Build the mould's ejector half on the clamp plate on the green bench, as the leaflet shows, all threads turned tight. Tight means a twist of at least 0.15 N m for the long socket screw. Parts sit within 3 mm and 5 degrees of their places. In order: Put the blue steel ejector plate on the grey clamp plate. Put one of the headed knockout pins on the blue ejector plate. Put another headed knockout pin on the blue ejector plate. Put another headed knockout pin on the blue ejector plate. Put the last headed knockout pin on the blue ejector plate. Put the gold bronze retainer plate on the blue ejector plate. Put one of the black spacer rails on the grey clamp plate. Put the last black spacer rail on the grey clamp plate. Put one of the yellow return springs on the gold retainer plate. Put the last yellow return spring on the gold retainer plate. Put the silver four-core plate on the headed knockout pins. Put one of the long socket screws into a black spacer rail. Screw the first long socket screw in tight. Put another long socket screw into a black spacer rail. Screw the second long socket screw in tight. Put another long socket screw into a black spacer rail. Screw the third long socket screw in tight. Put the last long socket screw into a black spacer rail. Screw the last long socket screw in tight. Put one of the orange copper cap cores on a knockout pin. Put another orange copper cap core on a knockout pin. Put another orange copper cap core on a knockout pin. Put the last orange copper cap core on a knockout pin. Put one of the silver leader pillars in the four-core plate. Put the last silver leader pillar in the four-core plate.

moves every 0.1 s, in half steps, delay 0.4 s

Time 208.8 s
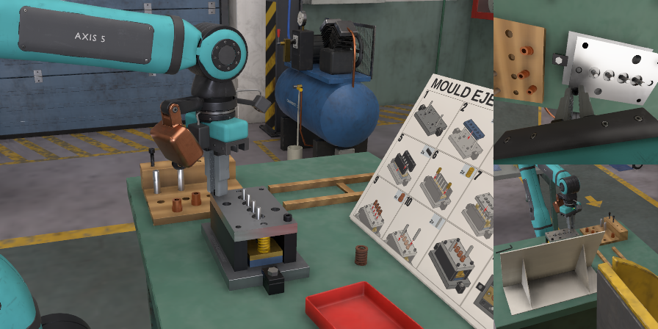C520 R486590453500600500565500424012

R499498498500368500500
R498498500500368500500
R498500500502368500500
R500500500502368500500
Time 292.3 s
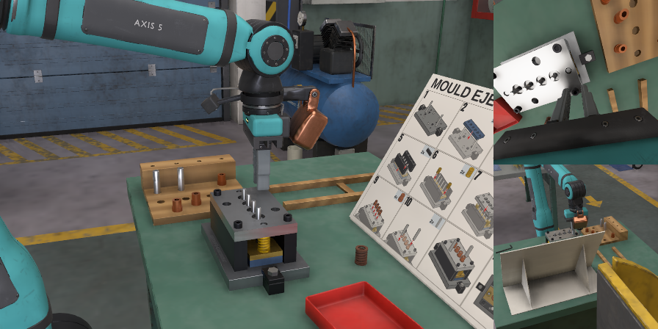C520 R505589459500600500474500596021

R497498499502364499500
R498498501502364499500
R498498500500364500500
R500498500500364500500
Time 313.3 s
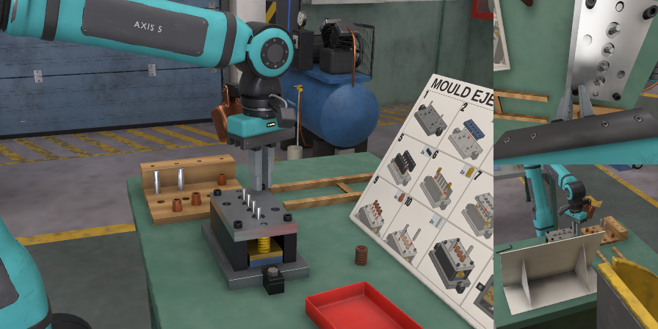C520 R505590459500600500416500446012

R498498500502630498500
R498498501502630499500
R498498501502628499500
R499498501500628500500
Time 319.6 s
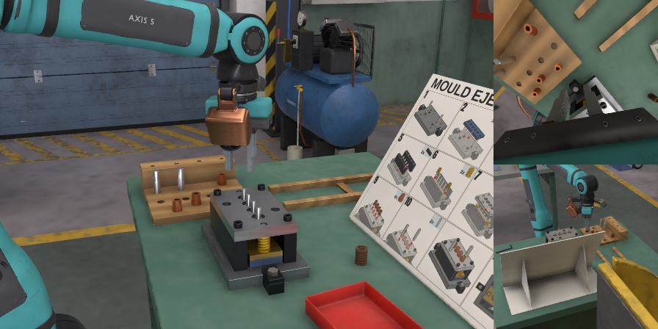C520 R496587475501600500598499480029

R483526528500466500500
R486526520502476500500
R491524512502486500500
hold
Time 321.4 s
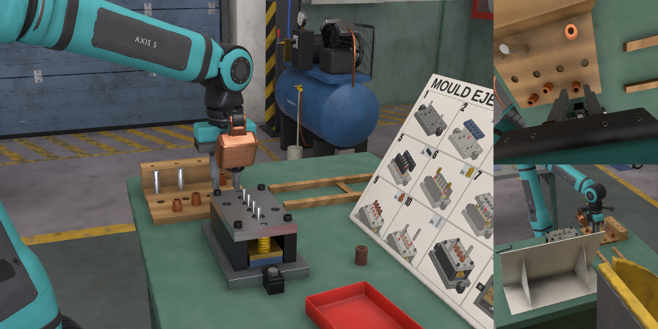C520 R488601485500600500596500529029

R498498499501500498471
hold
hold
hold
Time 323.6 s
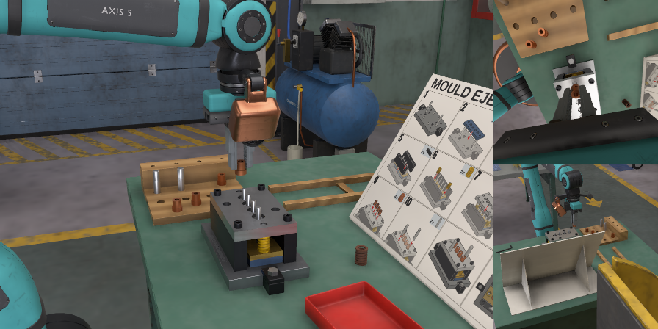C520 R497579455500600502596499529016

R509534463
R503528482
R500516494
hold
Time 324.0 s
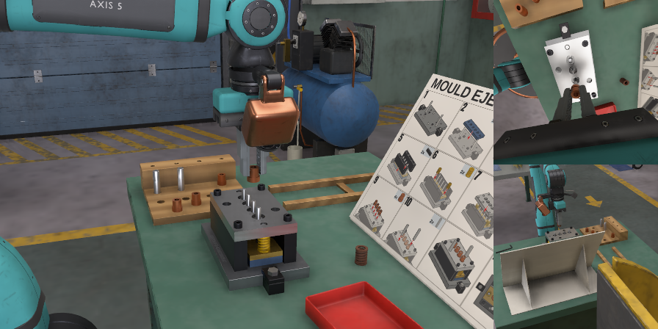C520 R501575438500600502596499529016

hold
hold
hold
hold
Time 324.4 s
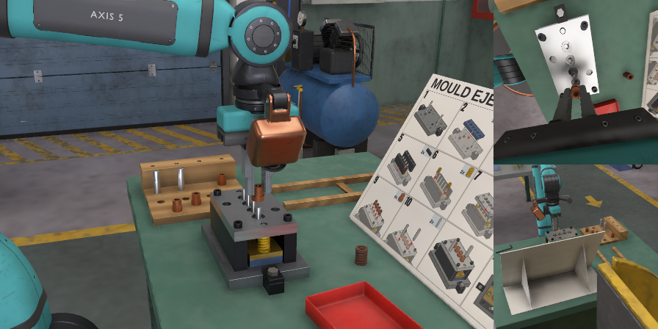C520 R503581432500600500596500529016

hold
R500500500
R499502502499500502500
R499506502
R499508502
R500510500
R498512499
R498512499
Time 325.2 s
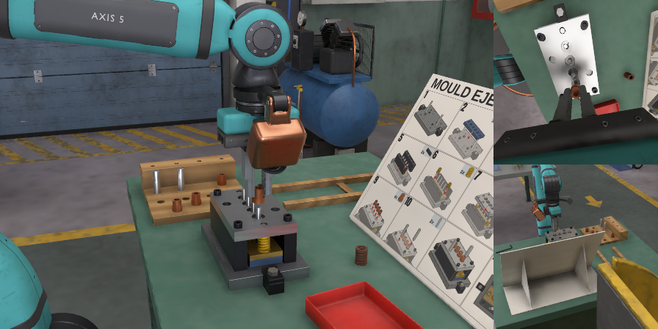C520 R503581432500600500596500529016

R498512499
R498512499
R498512499
R498512499
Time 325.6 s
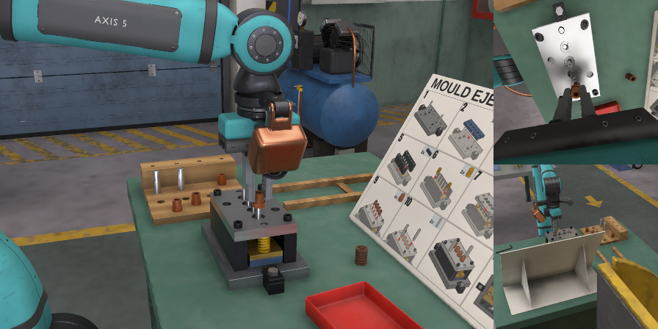C520 R503584432500600500596500529016

R498512499
R500508500
R500504500
hold
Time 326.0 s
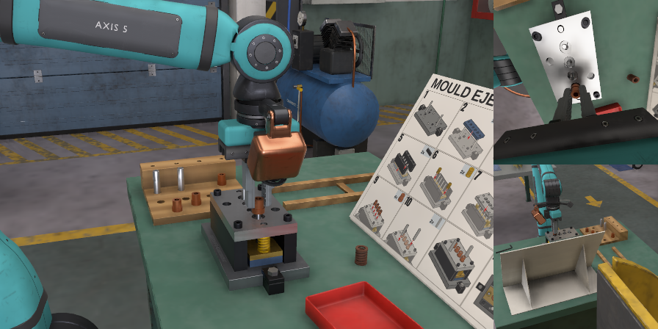C520 R503586432500600500596500529016

R498500501
hold
R496500499
hold
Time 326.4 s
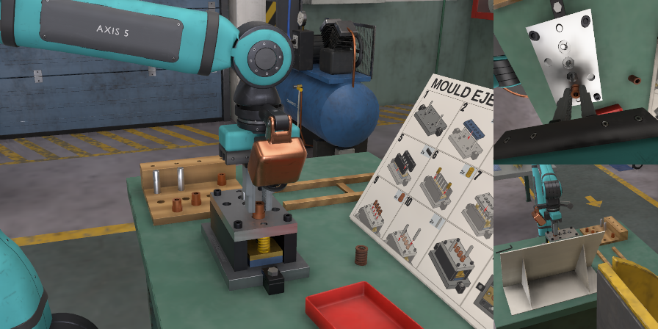C520 R503588432500600500596500529016

hold
R499502498
R501502498
hold
R502502501
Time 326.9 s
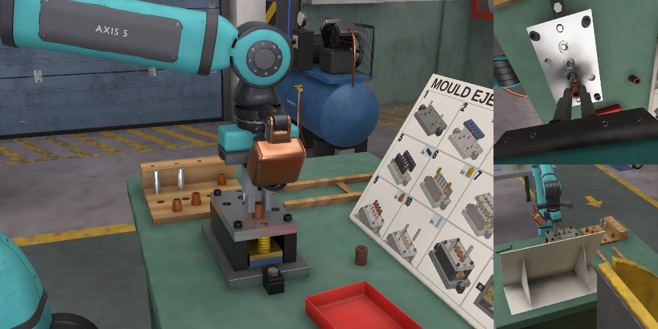C520 R503588432500600500596500529016

hold
R498500501
R498502499
R498506499
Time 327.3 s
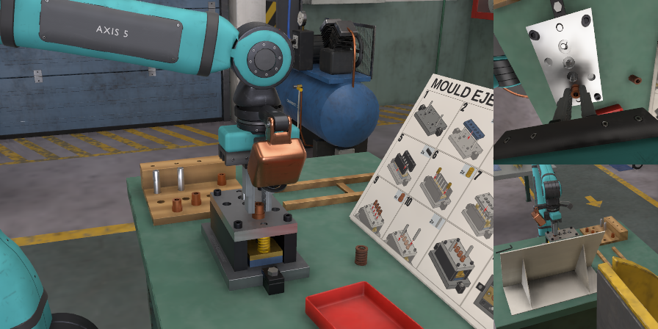C520 R503588432500600500596500529016

R498506499
hold
R498502499
hold
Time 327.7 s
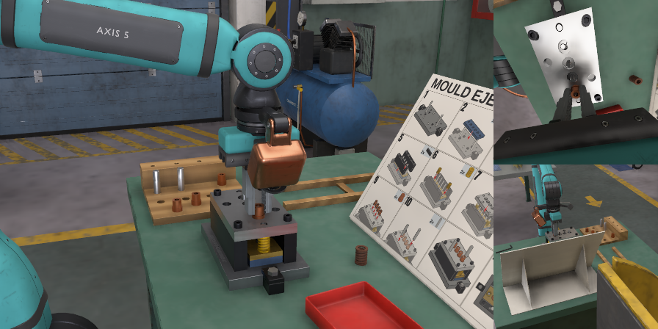C520 R503589432500600500596500529016

hold
R500500500500498500510
hold
R498498499
hold
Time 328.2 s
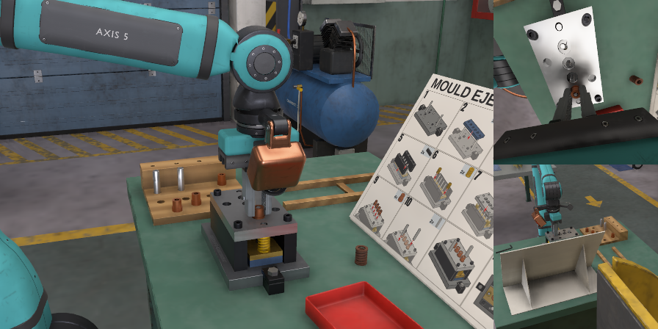C520 R503589432500600500596500529016

hold
hold
R500498500
hold
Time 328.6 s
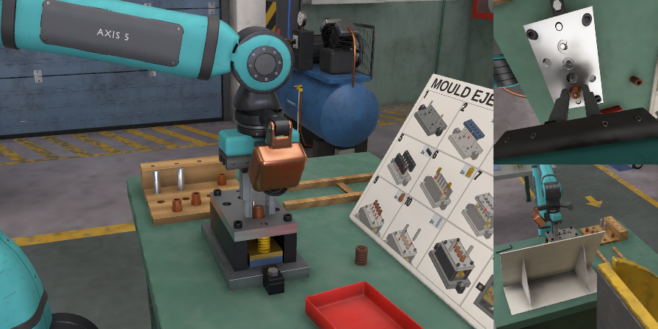C520 R503590432500600500596500530026

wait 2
R497486501500500500503
R495472503
R485454514
R471442531
R452450554
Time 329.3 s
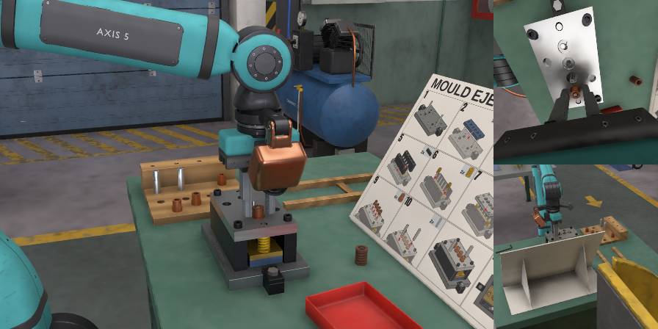C520 R503589432500600500596500530027

R435466574
R425488586
R421504591
R420516590
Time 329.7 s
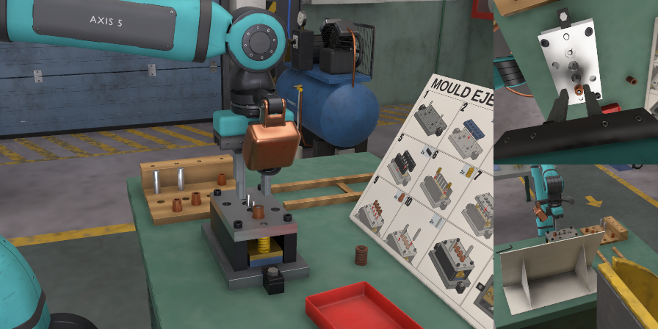C520 R500582435500600500596500530029

R420522590
R422528589
R425534588
R428542582502500501500
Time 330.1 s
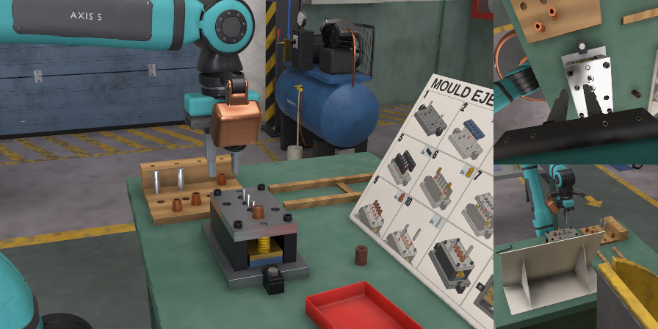C520 R488580450500600499596500530029

R435550574
R451554558
R464554541
R480544523
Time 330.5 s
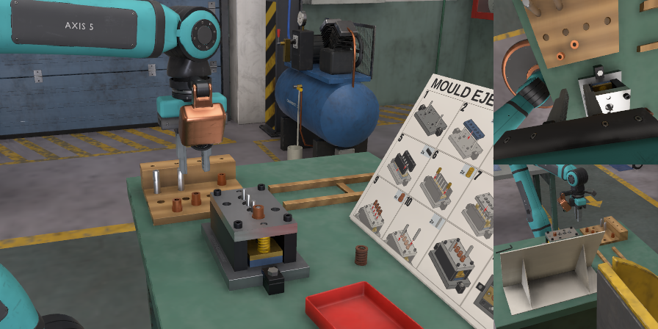C520 R474585466501600499596500530029

R489532509
R497518503
hold
hold
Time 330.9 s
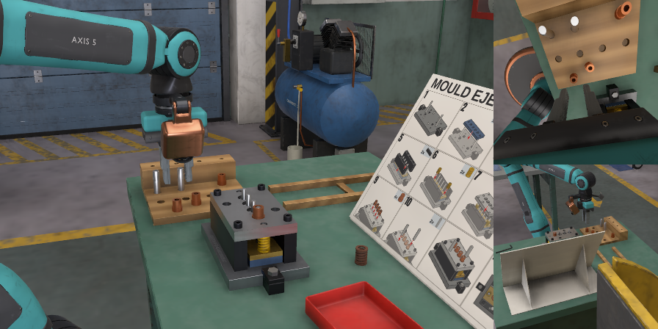C520 R466594475501600499596500530029

hold
hold
hold
hold
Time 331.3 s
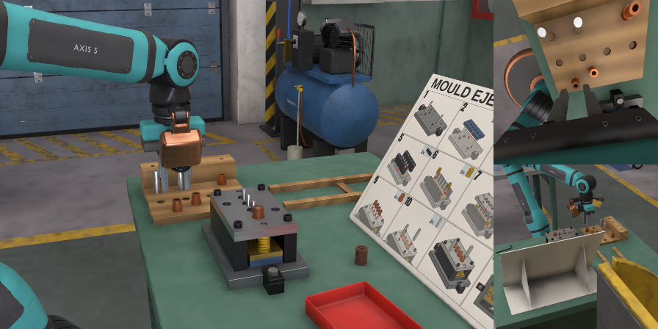C520 R465597476500600500596500530029

R499498502
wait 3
R497508501
R497520501
R497532501
R498538499
R498532499
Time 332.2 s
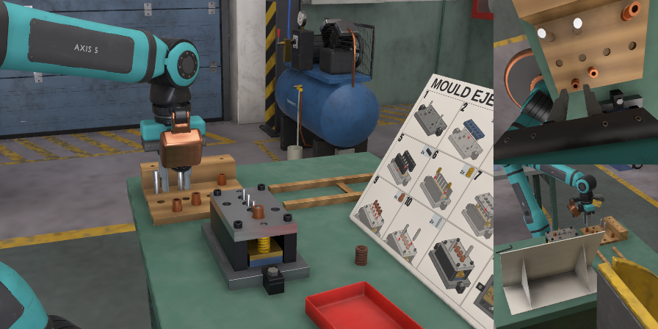C520 R466597476500600500596500530029

R500524500
R500512500
hold
hold
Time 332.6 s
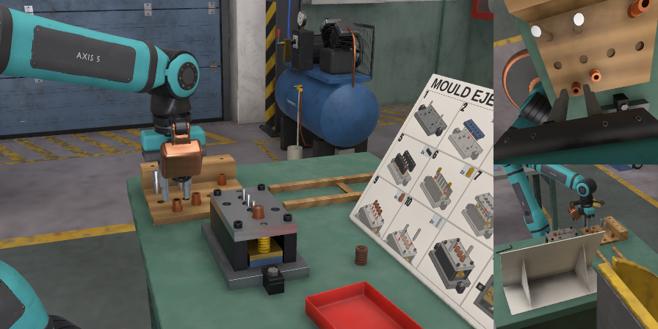C520 R465603476500600500596500530029

R498498499500502500471
hold
hold
hold
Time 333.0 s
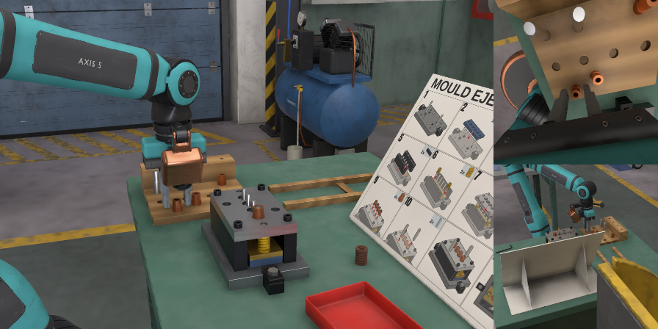C520 R465605476500600500596500530029

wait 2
R499484502
R500466500
R507438490
R520416477
R541410456
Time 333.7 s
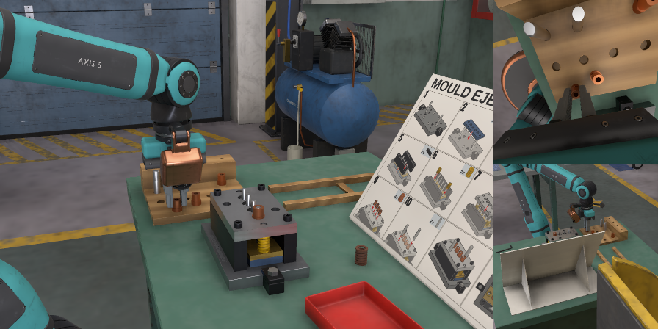C520 R465605476500600500596500529016

R559418436
R571434423
R576446416
R578454415
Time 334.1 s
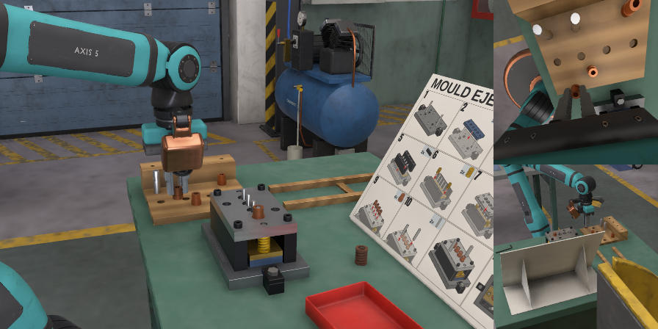C520 R467597475500600500596500529016

R581456412
R584462410
R584468410
R575488418
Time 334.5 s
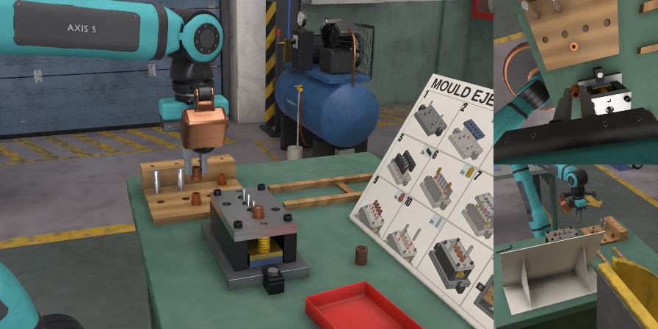C520 R476585465499600501596501529016

R562510433
R541526456
R520528477
R507520492
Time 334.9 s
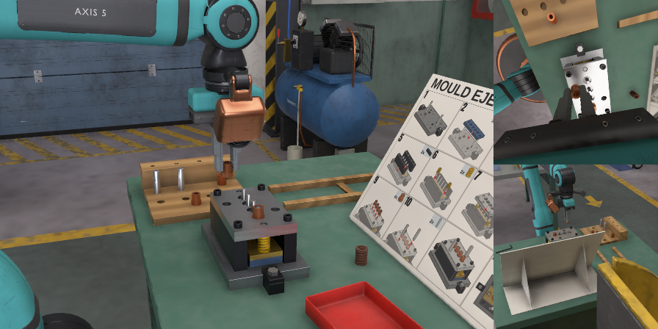C520 R492577447499600501596500529016

hold
hold
R498500499
hold
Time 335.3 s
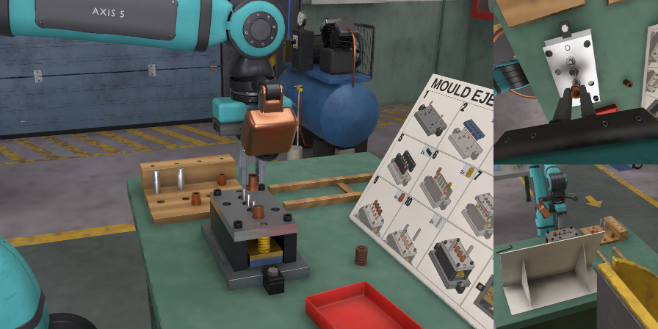C520 R501579439500600500596500529016

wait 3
R498504499
R498508499
R498510499
R500510500
R500512500
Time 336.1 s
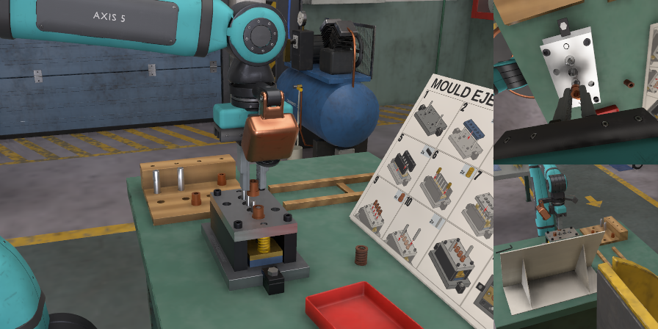C520 R501581438500600500596500529016

R498512499
R498512499
R498512499
R498512499
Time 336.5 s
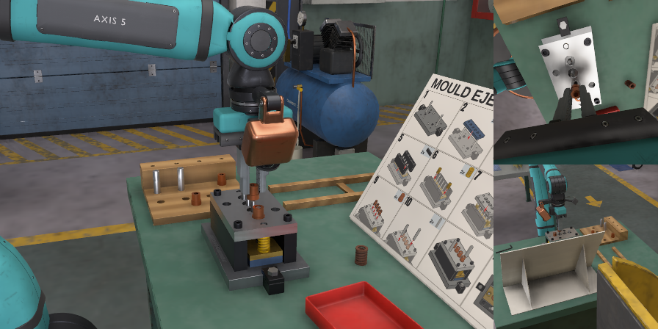C520 R501583438500600500596500529016

R498512499
R500510500
hold
R499502502
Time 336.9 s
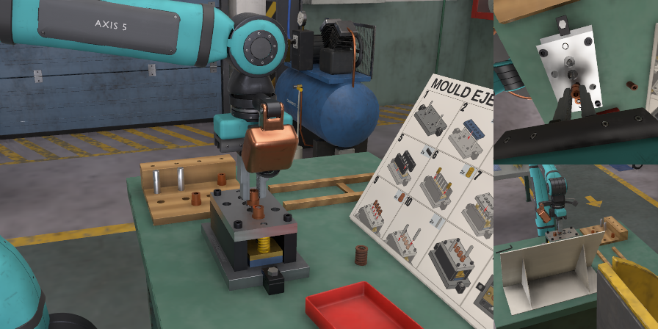C520 R501586438500600500596500529016

hold
hold
R496500499
hold
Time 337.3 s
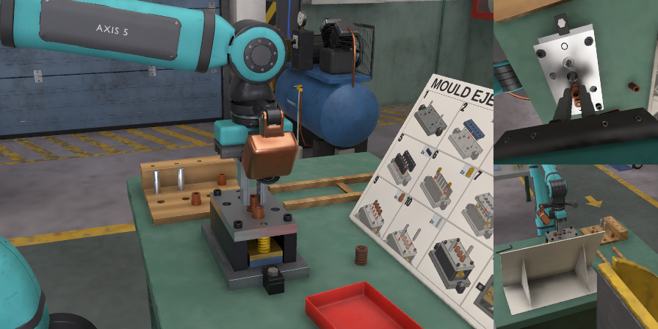C520 R501588438500600500596500529016

R497500497
R499500498
R501500498
hold
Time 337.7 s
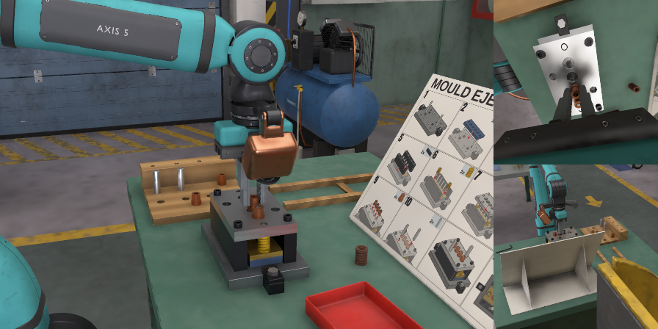C520 R501588438500600500596500529016

R502502501
R499500502
R498500501
R498502499
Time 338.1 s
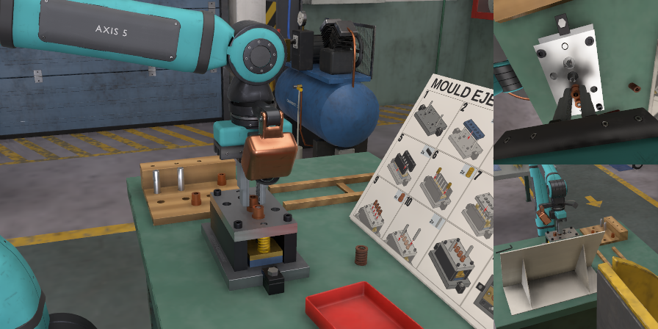C520 R501588438500600500596500529016

R498504499
R498506499
R498506499
hold
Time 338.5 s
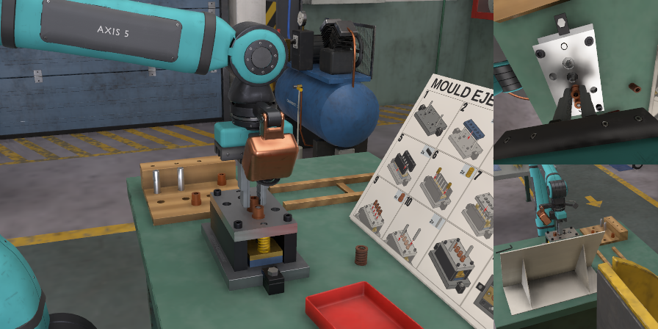C520 R501588438500600500596500529016

hold
R498500499500498500510
hold
hold
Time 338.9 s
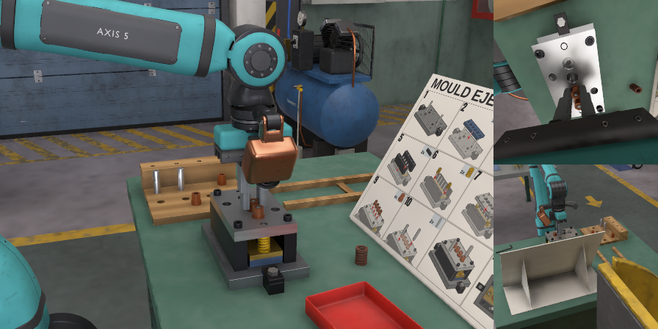C520 R501589438500600500596500529016

hold
hold
hold
R499484502500502500503
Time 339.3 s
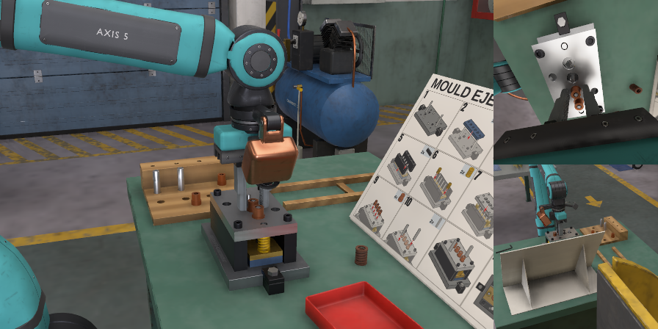C520 R501590438500600500596500529026

R496472505
R485456521
R473450542
R456462570
R444482590
R436506602
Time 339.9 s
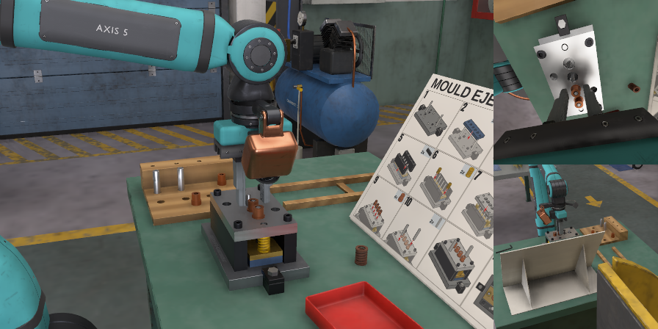C520 R501588438500600500596500529029

R435520604
R435530606
R437534604
R438538601
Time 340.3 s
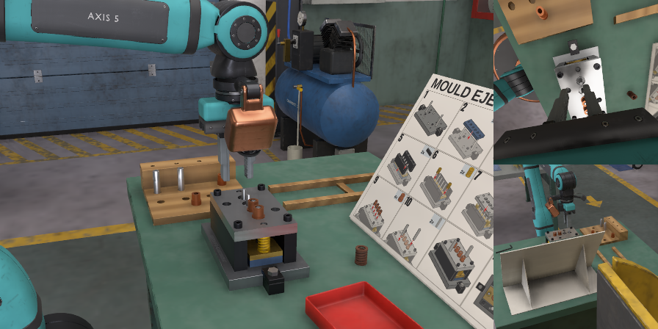C520 R493581451500600499596500529029

R443540593
R452544577
R462544557
R477538535
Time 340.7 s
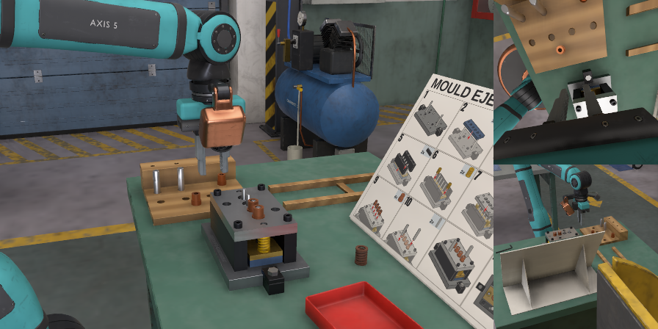C520 R482587469501600499596500529029

R488530517
hold
hold
hold
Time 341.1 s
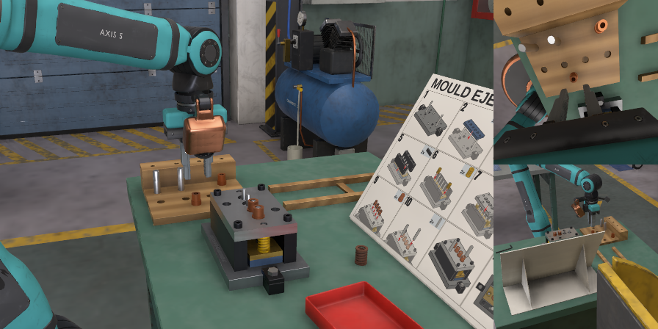C520 R475594482500600499596500529029

hold
R498508499
R498518499
R498532501
R498538501
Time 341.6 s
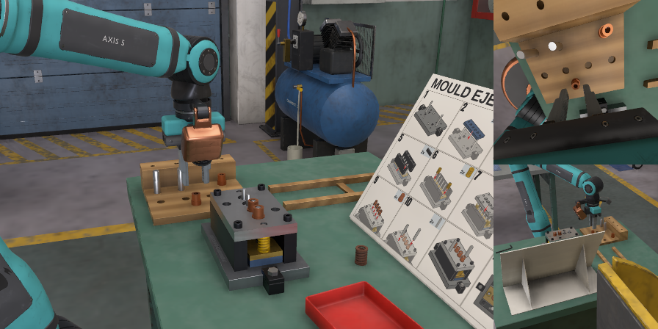C520 R474597484500600500596500529029

R498534499
R498524499
hold
R498504499
